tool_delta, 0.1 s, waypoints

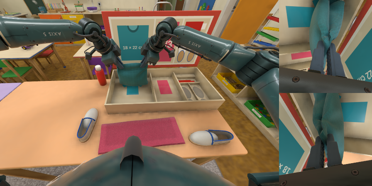R 17 272 484, -38 86 35, 4 40 -92, 7. L -97 272 473, 34 86 38, -5 -39 92, 7. Base. Head -3 45. Camera 446, 0 71 71, 100 0 0

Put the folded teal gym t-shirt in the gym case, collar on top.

R500528505494500502499 L503473503506500498499 B500500500 E505500
